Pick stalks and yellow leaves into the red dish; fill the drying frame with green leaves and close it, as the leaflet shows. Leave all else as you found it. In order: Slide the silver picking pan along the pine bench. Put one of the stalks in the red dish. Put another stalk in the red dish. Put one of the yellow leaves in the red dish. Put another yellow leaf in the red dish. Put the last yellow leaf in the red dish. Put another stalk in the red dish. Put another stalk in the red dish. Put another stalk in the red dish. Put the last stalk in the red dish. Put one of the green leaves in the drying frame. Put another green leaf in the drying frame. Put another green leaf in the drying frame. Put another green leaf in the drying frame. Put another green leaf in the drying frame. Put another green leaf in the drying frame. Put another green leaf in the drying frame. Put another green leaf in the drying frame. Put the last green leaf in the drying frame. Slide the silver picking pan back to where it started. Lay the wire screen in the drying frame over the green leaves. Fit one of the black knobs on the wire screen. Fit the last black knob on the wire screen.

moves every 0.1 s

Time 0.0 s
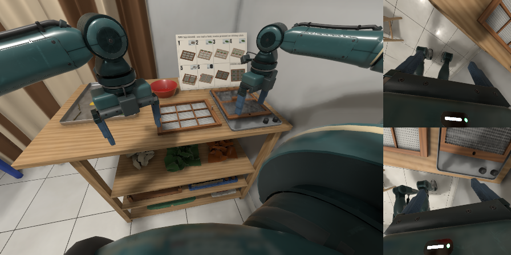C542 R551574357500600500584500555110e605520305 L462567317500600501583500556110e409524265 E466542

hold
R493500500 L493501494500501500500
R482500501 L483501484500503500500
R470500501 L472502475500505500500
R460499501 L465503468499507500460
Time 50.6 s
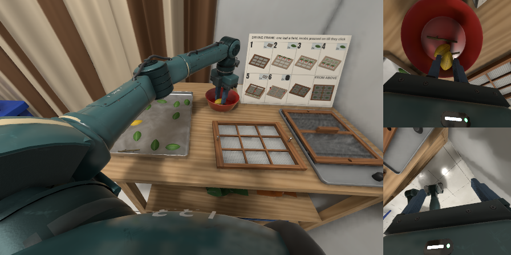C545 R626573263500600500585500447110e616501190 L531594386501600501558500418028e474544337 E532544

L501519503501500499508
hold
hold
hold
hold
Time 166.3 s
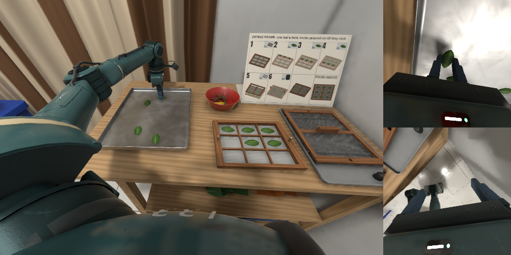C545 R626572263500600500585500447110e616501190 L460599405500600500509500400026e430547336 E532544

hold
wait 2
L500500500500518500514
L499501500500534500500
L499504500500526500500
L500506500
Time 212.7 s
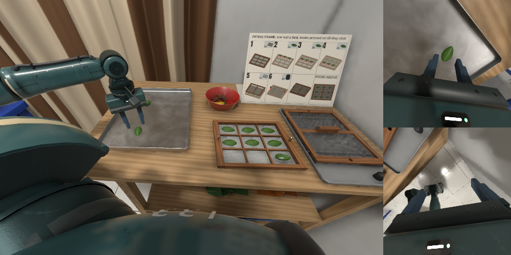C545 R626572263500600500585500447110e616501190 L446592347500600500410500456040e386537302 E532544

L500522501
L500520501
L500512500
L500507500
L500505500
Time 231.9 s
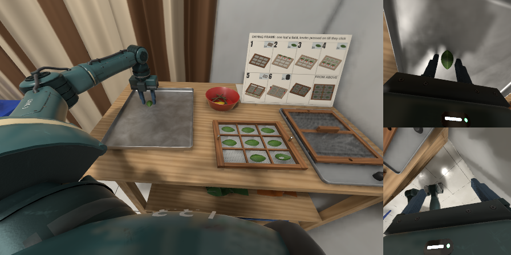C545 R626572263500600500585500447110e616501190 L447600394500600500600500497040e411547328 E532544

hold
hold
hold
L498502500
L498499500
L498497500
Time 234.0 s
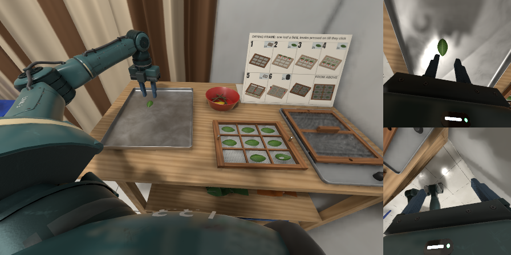C545 R626572263500600500585500447110e616501190 L452588390499600500598501482037e411545328 E532544

L488514511500503499500
L493511505
hold
hold
hold
L500512501500502501500
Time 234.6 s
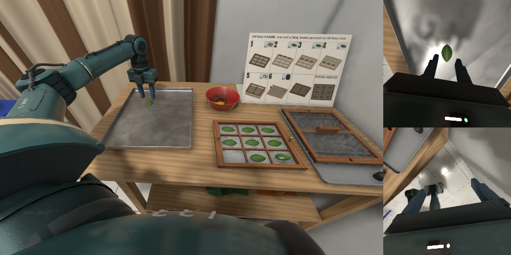C545 R626572263500600500585500447110e616501190 L448592392500600500598500479040e411546328 E532544

L499523502500504501500
L499521502500503500500
L500512501
L501507500
L500505500
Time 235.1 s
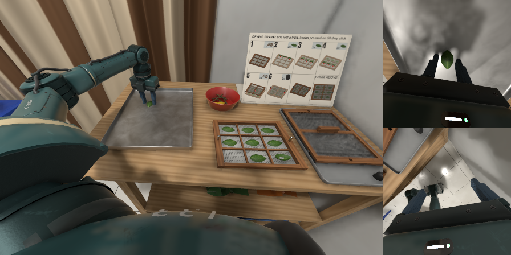C545 R626572263500600500585500447110e616501190 L448600393500600500597500475040e411548328 E532544

L500503500
hold
hold
L500503500500500500488
hold
hold
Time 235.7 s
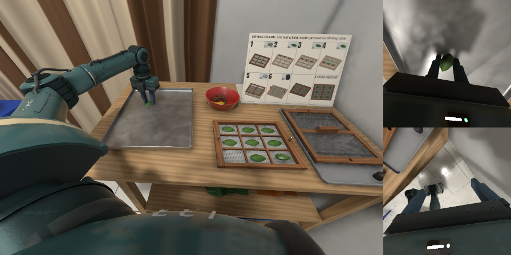C545 R626572263500600500585500447110e616501190 L448600393500600501597500475029e411548328 E532544

hold
L499501500
L499498500
L500496500500500500497
L500496500500500500496
L500499500500500500508
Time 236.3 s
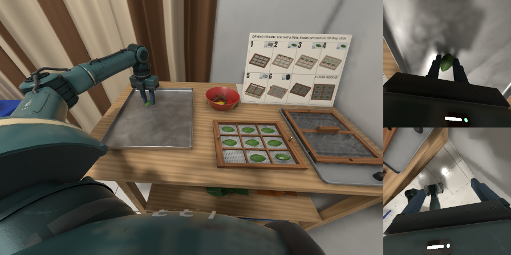C545 R626572263500600500585500447110e616501190 L448599393500600500597500475029e411548327 E532544

hold
L500500500
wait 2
L501487499500501500500
L505474496500503500500
L516471486500506500500
L528476475499510500500
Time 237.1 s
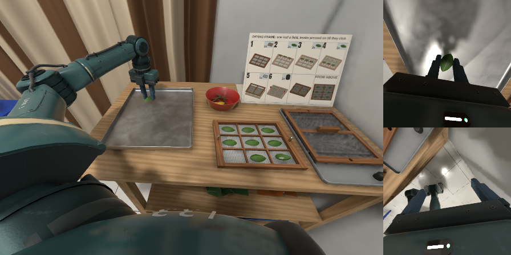C545 R626572263500600500585500447110e616500190 L451591390500600501596500471029e411546327 E532544

L535486469499512500500
L538494466499514500500e501497501
L538499465499516500500
L539500465500517500500
L540501465499518500500
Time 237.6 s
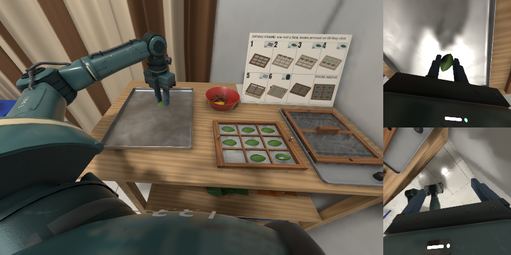C545 R626572263500600500585500447110e616500190 L471587372499600501584501446029e412545328 E532544

L539500465499518500500
L538500466499519499500
L538500466499519499500
L539500465500520500500e524501511
L539500465500520500500e526500511
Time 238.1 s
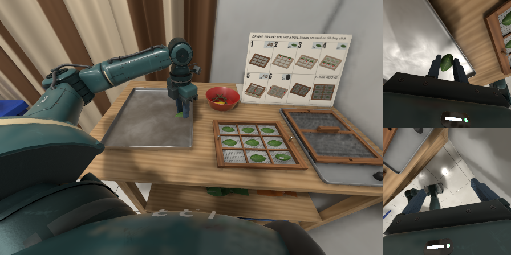C545 R626572263500600500585500447110e616500190 L492587354500600500560501420029e422547333 E532544

L539500465499519500500
L538500466499518500500
L539500466500518499500
L539500466500518499500
L539501466500516500500e538494507
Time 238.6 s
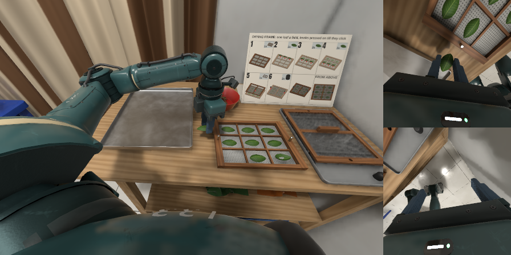C545 R626572263501600500585500447110e616500190 L513587335500600500529500404029e440549338 E532544

L538501466500515500500e540489505
L537502467500513500500e540494502
L535505468499511500500
L528510476499508499500
L518513484500505499500
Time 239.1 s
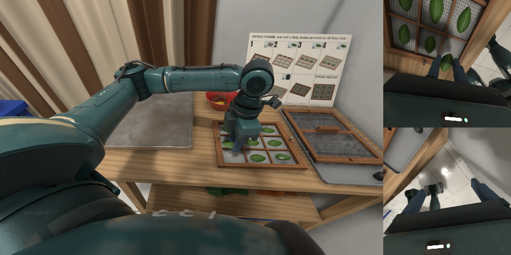C545 R626572263500600500585500447110e615500190 L532589318500600500506500400029e461547339 E532544

L508510492
L503504498500501500500
hold
hold
L500507501
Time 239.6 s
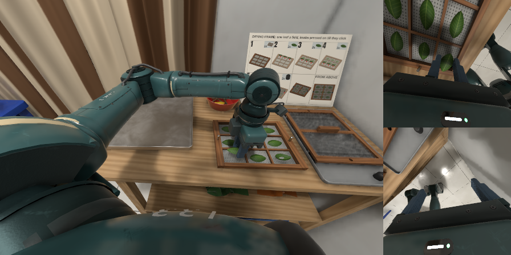C545 R626572263500600500585500447110e616500190 L535592316500600500504500400029e464549338 E532544

L500514501
L499515501
L499512500
L500508500
L500506500500500500510
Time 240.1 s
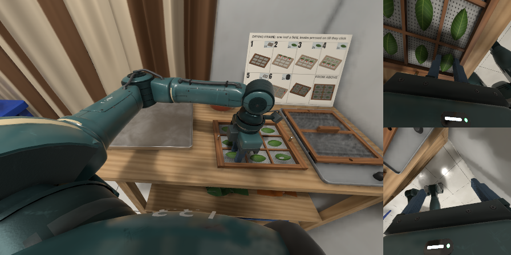C545 R626572263500600500585500447110e616500190 L535598316500600500504500400029e463552338 E532544

L500503500500500500505
hold
hold
hold
hold
L499488500
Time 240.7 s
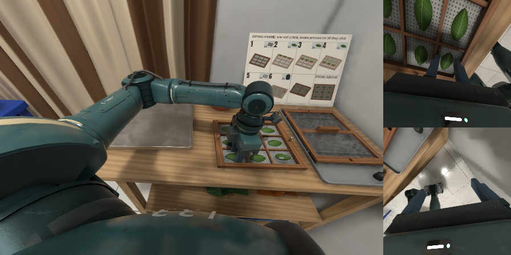C545 R626572263500600500585500447110e616500190 L534598316500600500504500400034e463552338 E532544

L496476501
L482472502
L467477505500501500492
L456485506
L453493506500502500500e452495499
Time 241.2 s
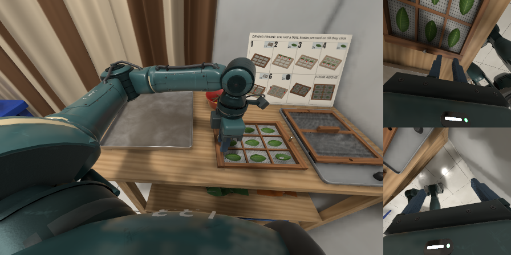C545 R626572263500600500585500447110e616501190 L520587318500600500503500400026e451547339 E532544

L451498506e449496495
L451499507499502501500e448496491
L451500507499502501500
L452501506
L452501506500501500500
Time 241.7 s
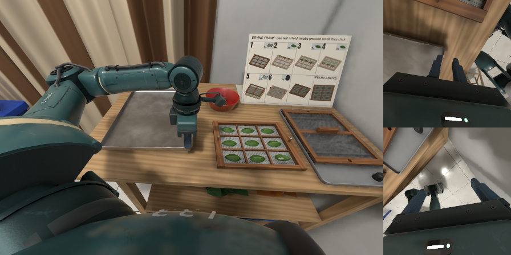C545 R626573263500600500585500447110e616501190 L493588322500600500500500400026e422546334 E532544

L456502506
L464505505499501500500
L476507503
L487505502500501501500
hold
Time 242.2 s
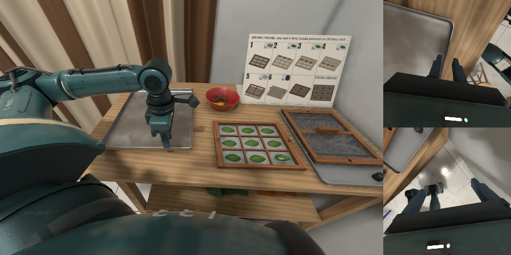C545 R626573263500600500585500447110e616501190 L479590324500600500498500400026e404544323 E532544

hold
hold
L501510500500499500500
L502519500
L501520500
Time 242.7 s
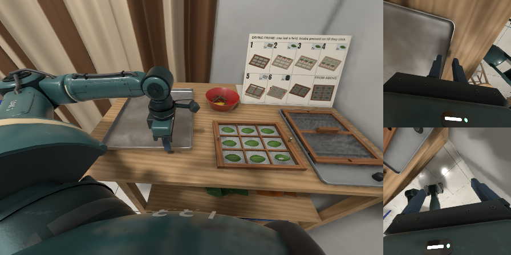C545 R626573263500600500585500447110e616501190 L480595324500600500499500400026e405546323 E532544

L501517501
L500512501
L500508500
hold
L500501500
